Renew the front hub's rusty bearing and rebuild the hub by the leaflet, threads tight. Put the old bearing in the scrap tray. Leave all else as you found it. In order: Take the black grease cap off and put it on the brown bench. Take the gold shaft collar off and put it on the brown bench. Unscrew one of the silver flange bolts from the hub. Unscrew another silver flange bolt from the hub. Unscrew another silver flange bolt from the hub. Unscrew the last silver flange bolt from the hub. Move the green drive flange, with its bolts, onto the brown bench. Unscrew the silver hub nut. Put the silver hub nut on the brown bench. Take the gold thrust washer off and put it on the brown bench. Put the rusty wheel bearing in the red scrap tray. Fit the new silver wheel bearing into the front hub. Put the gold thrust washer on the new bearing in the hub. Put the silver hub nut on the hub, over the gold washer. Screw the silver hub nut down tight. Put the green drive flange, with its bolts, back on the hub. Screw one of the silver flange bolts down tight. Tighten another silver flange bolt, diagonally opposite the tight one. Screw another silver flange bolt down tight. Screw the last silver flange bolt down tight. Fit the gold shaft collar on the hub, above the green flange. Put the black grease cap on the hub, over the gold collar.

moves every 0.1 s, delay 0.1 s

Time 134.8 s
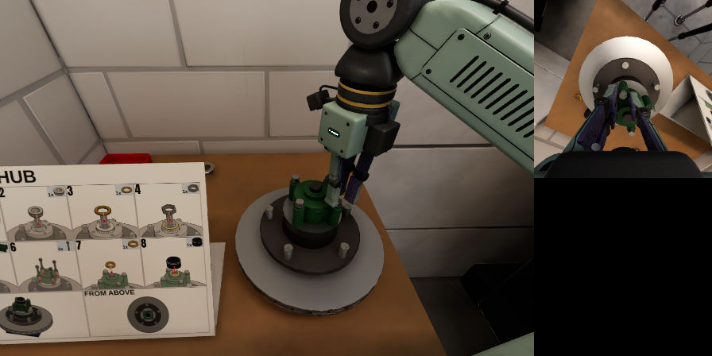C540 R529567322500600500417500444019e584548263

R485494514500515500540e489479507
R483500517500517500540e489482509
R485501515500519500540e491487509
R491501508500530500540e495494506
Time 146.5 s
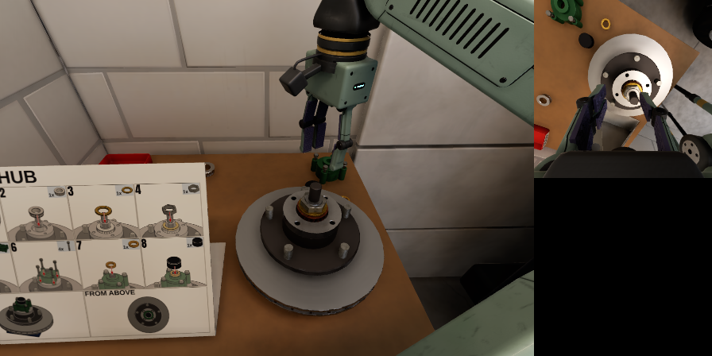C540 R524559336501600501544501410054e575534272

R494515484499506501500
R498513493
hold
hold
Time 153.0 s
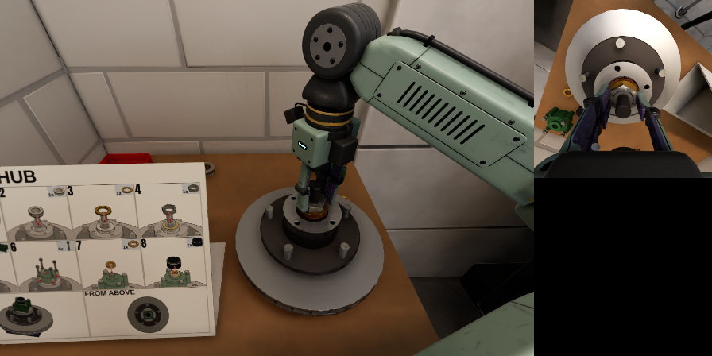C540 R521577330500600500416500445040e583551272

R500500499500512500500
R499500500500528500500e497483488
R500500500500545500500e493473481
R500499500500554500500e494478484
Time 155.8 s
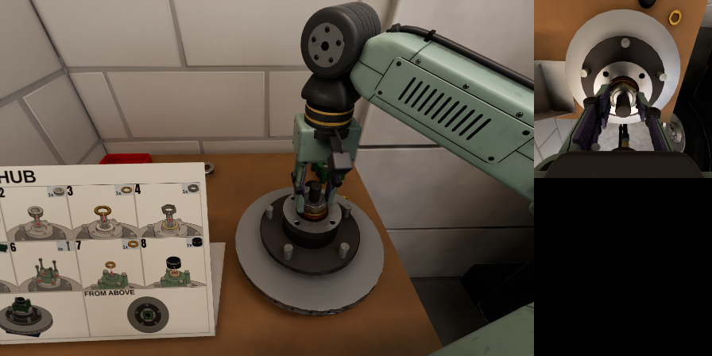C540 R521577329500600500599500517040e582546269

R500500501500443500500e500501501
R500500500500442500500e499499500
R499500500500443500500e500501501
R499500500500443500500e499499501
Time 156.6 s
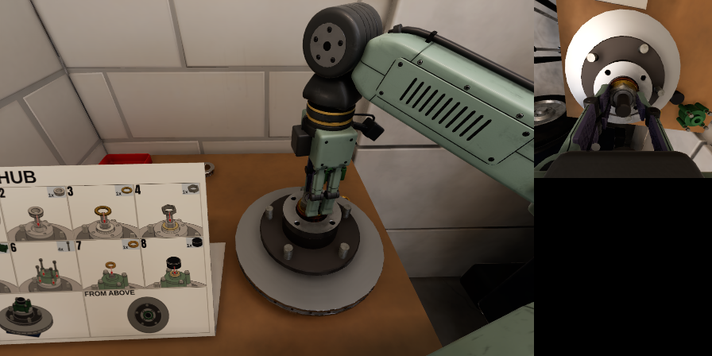C540 R522577330500600500472500596040e582547269

R499500500500443500500e500503503
R499500499500443500500e500501501
R499500499500442500500e500500500
R499500499500442500500e499496497
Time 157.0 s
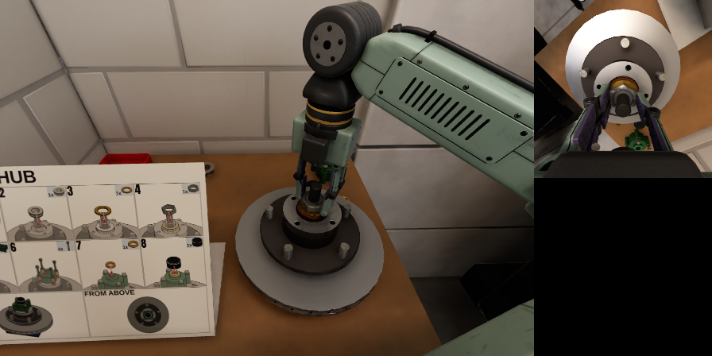C540 R521577330500600500410500544040e582548270

R499500499500443500500e500502502
R499500499500442500500e502507505
R500500499501446500500e502510507
R500500499501465500500
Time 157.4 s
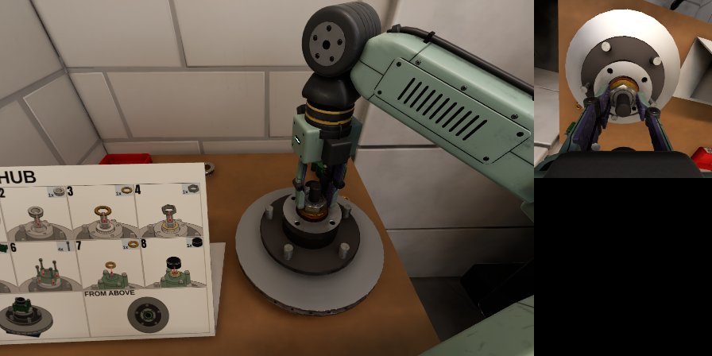C540 R521577330500600500407500464040e582548271

R500500499500486500500
hold
hold
R500500499500505500514
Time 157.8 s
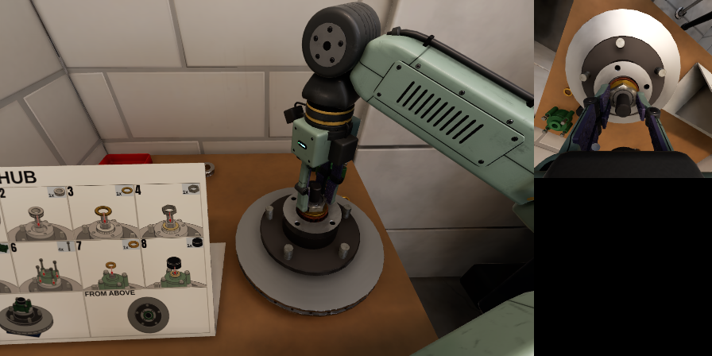C540 R521577330500600500417500445040e583551273

R500500499500513500500e499491492
R500500499500530500500
R500500500500545500500e494473480
R500500500500553500500
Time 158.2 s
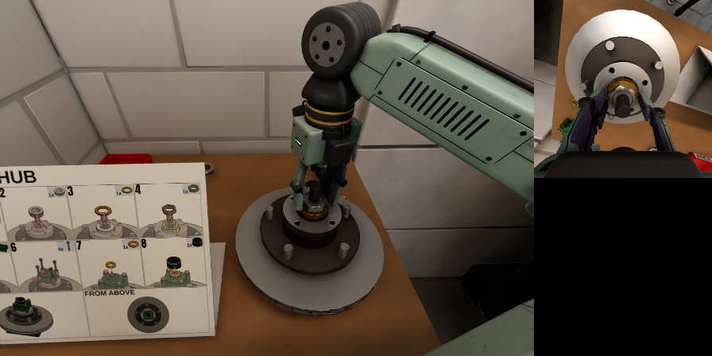C540 R521577329500600500404500472054e582547270

R500500500500555500500e495482487
R500500500500555500500e499497497
R501500500500555500500e501502500
R500500500500555500500e500499499
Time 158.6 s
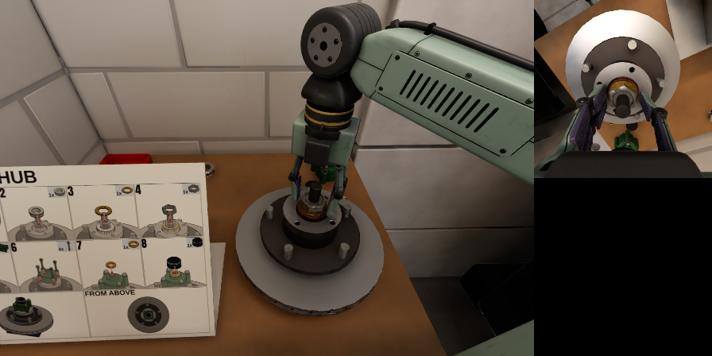C540 R521577329500600500412500548054e580540265

R500500500500556500500e501501500
R500500500500555500500e501503501
R500500500500555500500e501504502
R500500500500555500500e501502501
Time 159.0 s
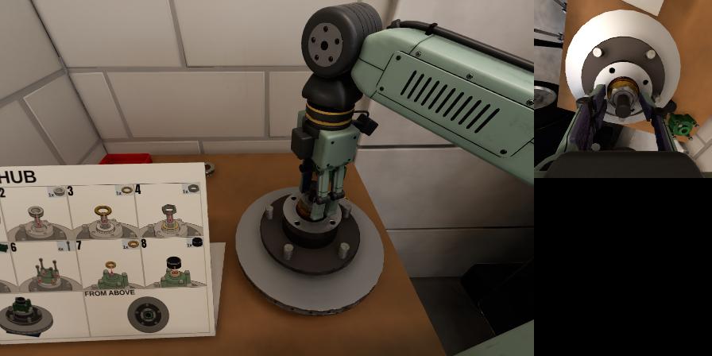C540 R521577329500600500474500597054e580540265

R500500500500555500500e500499500
R500500500500555500500e499497499
R500500500500555500500e500500500
R500500500500556500500e500501501
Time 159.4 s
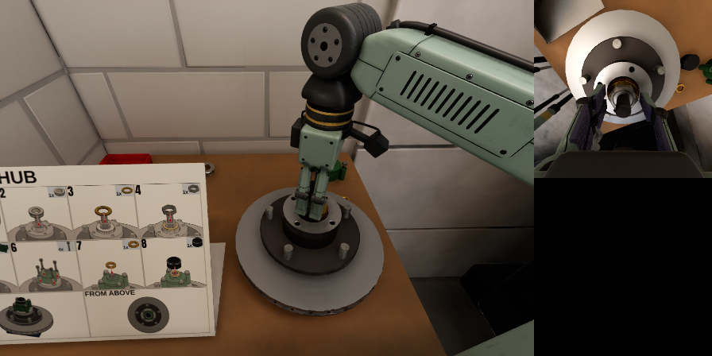C540 R521577329500600500551500586054e580540265

R500500500500554500500e499498499
R500500500500554500500e499497498
R500500500500555500500e500500500
R500500500500554500500e502505503
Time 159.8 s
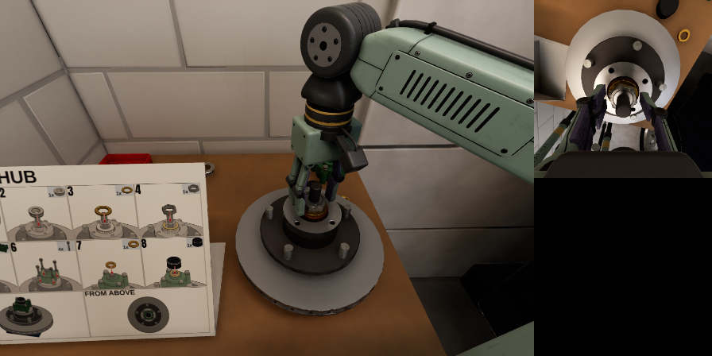C540 R521577329500600500597500523054e580540265

R500500500500552501474e501503502
R500500500500540501500
R500500500500518500500
R500500500500487500500
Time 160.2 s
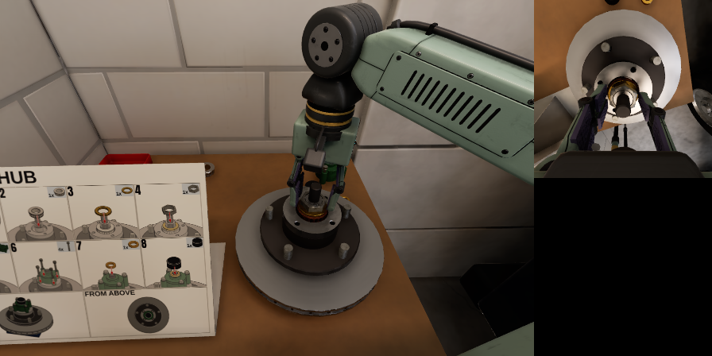C540 R521577329500600500592500460047e580540264

R500500500500459500500
R500500500500445500500e506524518
R500500500500441500500e503514510
R500500500500442500500e501506504
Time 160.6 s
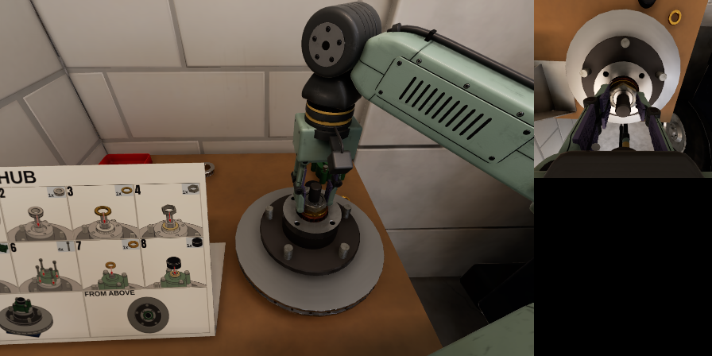C540 R521577329500600500599500516040e582546269

R500500500500442500500e500501501
R500500500500442500500e499496497
R499500500500442500500e499495497
R499500500500443500500e500500501
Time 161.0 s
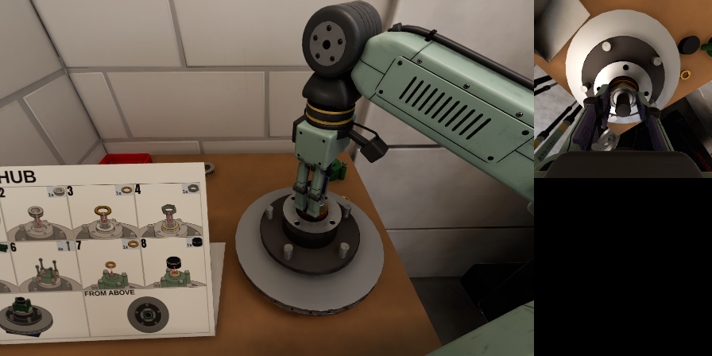C540 R521577329500600500553500585040e582547270

R499500500500442500500e501503503
R499500500500441500500e500501501
R499500500500442500500e500500500
R499500500500442500500e500497497
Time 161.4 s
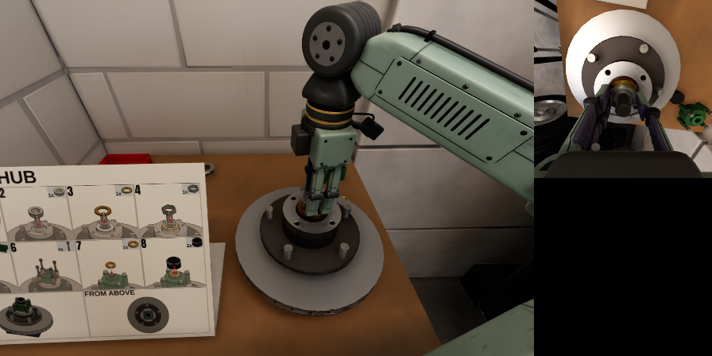C540 R521577330500600500472500596040e582547270

R499500500500443500500e500499499
R499500499500442500500e500501501
R499500499500442500500e500500500
R499500499500441500500e500499499
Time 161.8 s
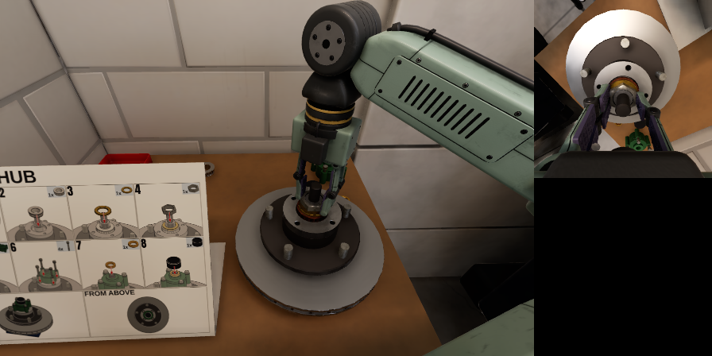C540 R521577330500600500411500545040e582547270

R499500499500441500500e501506504
R499500499500443500500e502507504
R500500499500446500500e502510507
R500500499500466500500
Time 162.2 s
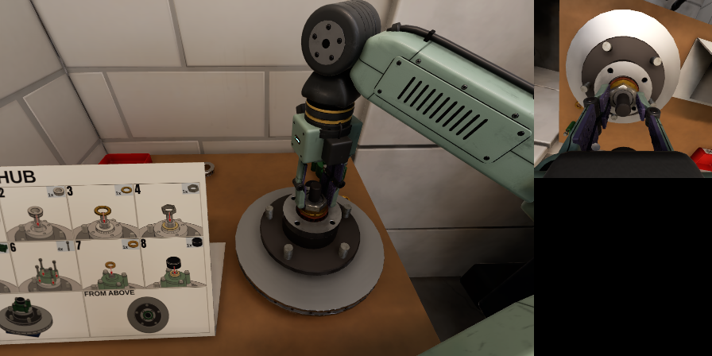C540 R521577330500600500407500463040e582548271

hold
R500500499500498500500
hold
R500500499500501500514
R500500499500505500500
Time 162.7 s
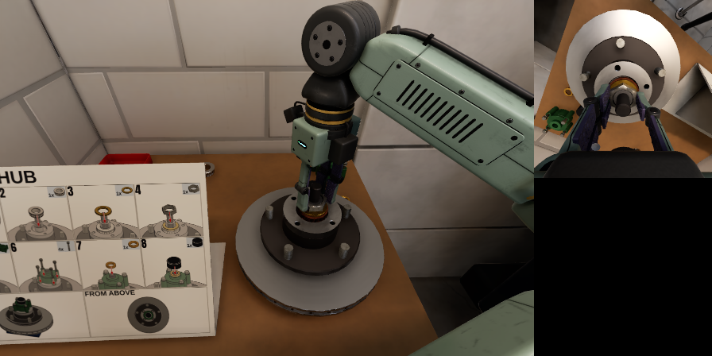C540 R521577330500600500417500445040e582551273

R500500499500513500500
R500500500500529500500e497482486
R500500500500545500500
R500500500500554500500
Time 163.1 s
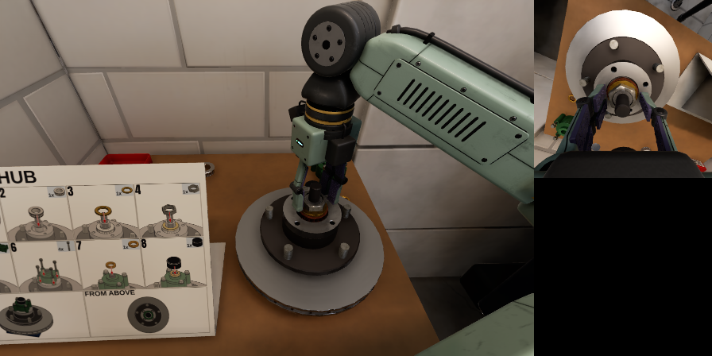C540 R521577329500600500407500463054e582548270

R500500500500554500500e496484487
R500500501501555500500e499494494
R500500500501556500500e501501499
R500500500500555501500e500499499
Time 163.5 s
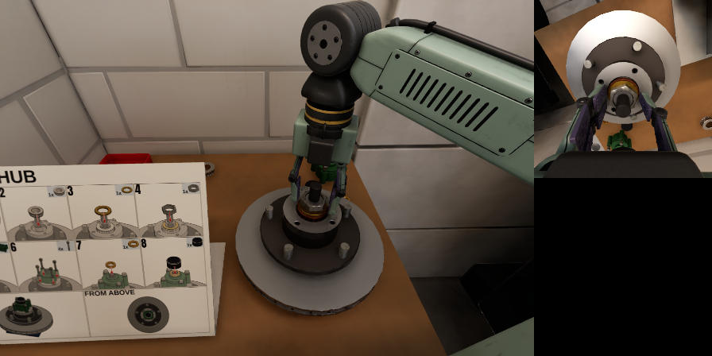C540 R521577329500600500408500540054e580540265

R500500500500554501500e499497498
R500500500500555500500e500500500
R500500500500555500500e500501501
R500500500500554500500e499499499
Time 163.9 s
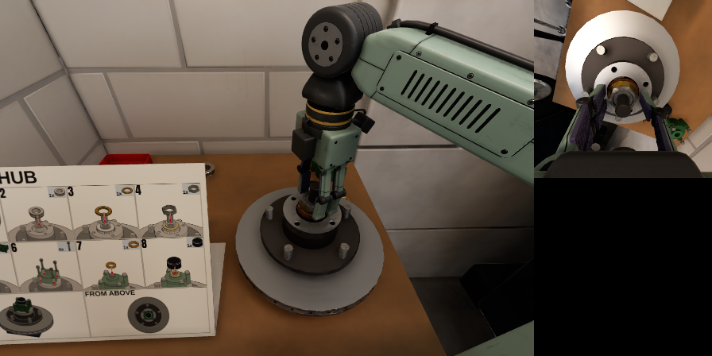C540 R521577329500600500465500594054e580540265

R500500500500554500500e499497498
R500500500500555500500e500500501
R500500500500555500500e501504504
R500500500500554500500e501504503
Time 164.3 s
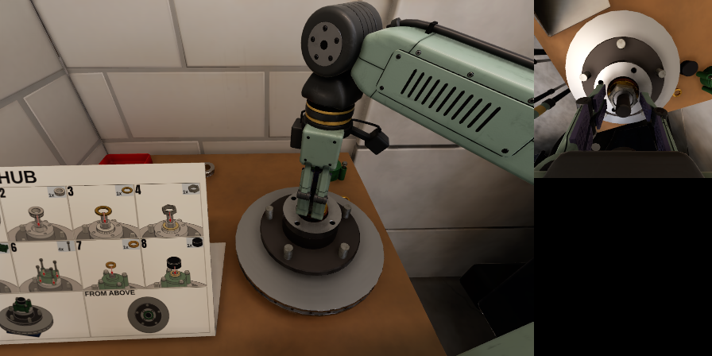C540 R521577330500600500543500590054e580540265

R500500500500554500500e500500500
R500500500500555501500e499498499
R500500500500555501500e500500500
R500500500500554500500e500501501
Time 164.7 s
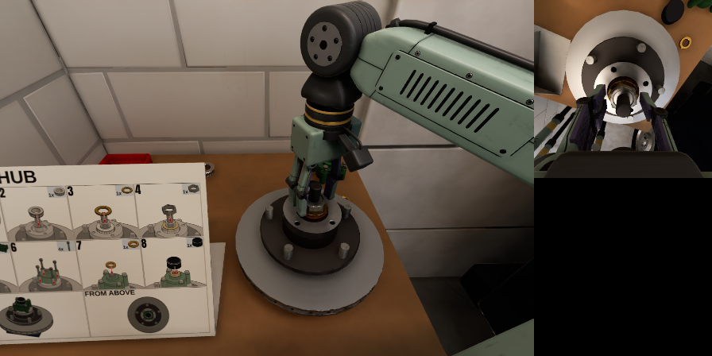C540 R521577330500600500595500532054e580540265

R500500500500552500474e499498499
R500500500500538500500e499498499
R500500500500518500500
R500500500500487500500
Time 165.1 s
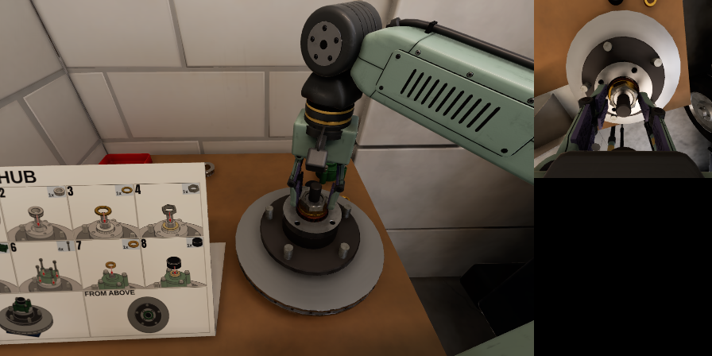C540 R521577330500600500593500463046e580540265

R500500500500459500500
R500500500499445500500e506522516
R500500500500441500500e502509507
R500500500500442500500e500500500
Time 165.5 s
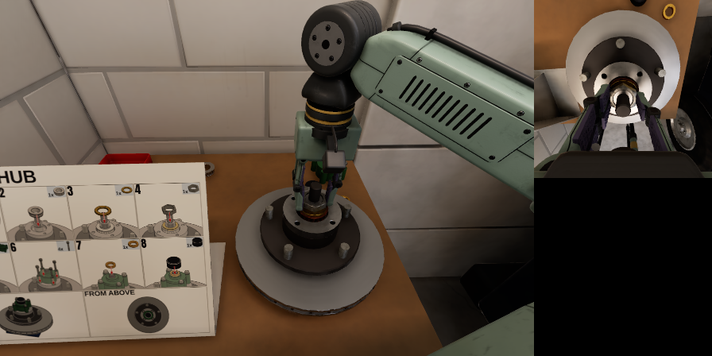C540 R521577329500600500600500506040e582546270

R500500500500442500500e500500500
R500500500500443500500e500502502
R500500500500442500500e500500500
R500500500500442500500e499498499
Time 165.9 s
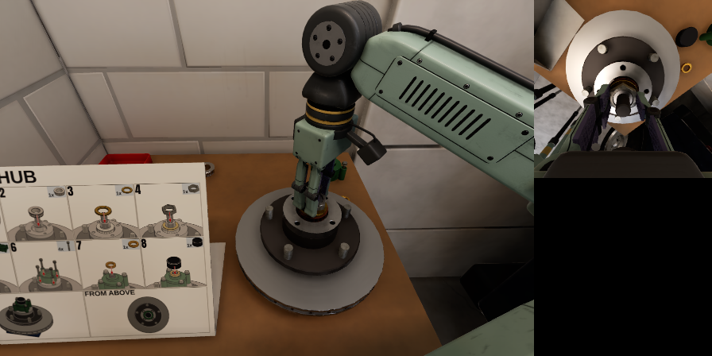C540 R521577329500600500562500578040e582547270

R500500500500443500500e499497499
R500500500500443500500e500499500
R500500500500442500500e500501502
R499500500500442500500e500503503
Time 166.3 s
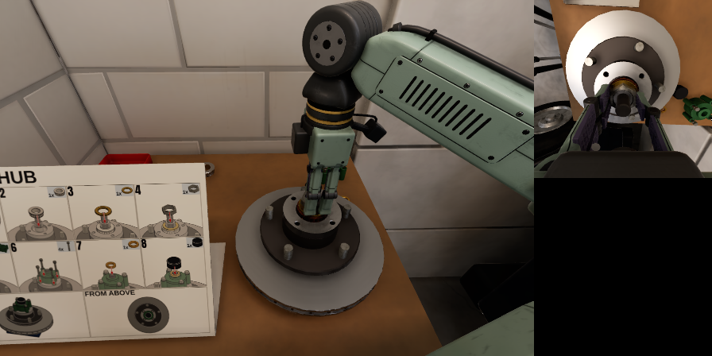C540 R521577330500600500483500599040e582547270

R499500500500442500500e500500500
R500500500500442500500e499496497
R500500500500442500500e499496497
R500500500500443500500e500501501
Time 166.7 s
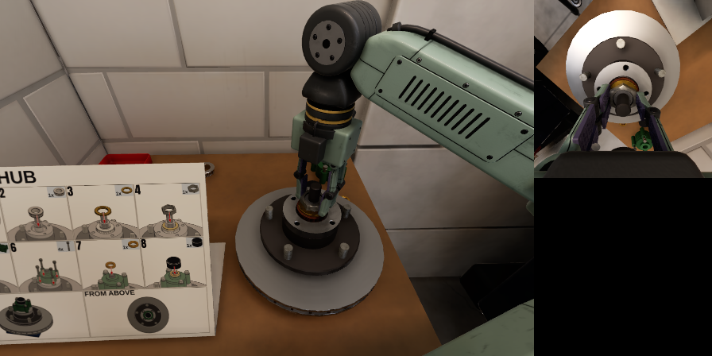C540 R521577330500600500415500553040e582547270

R499500500500443500500e501504503
R499500499500443500500e503514510
R500500499500446500500e502511508
R500500499500466500500e501502500
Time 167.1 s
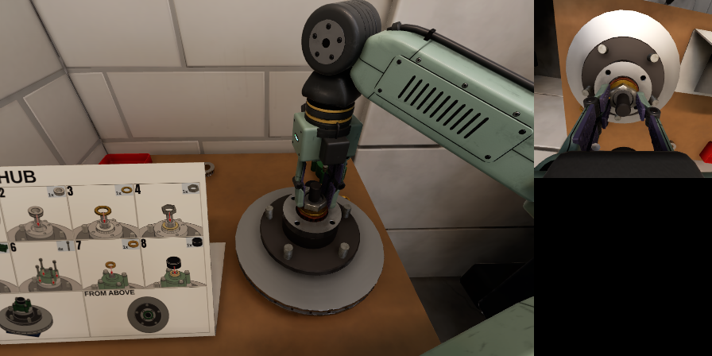C540 R521577330500600500404500473040e582549272

R500500500500486500500
hold
hold
R500500499500505500514
